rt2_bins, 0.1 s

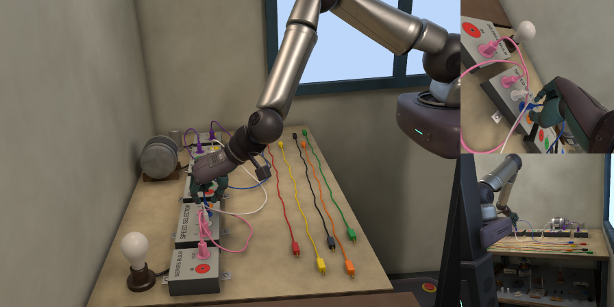R 667 110 87, 19 -34 -92, 97 23 12, 11, tips 16 28 124, 15 65 126, 7 43 74, -10 41 65, -21 40 58. Base. Camera 600 985 580, 0 -92 -40, -100 3 -8

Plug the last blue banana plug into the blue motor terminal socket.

0 124 130 141 128 128 128 226 128 128 128 128 128 128 128 128 128 128 128 128 128 127 129 128 128 128
